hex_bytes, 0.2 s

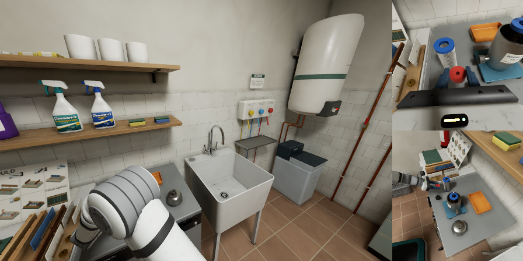R -429 600 469, -30 57 77, 93 0 37, 39. Camera 721, 0 33 94, 100 0 0

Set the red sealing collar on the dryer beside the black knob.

6236BE8858278037DEFF0
